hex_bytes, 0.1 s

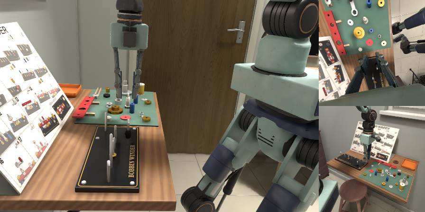R -75 229 715, 0 100 -1, 99 0 14, 28. Base. Camera 1137, 3 35 94, 100 -7 0

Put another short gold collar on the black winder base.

92A83080B8047FA7E6CB2800800800
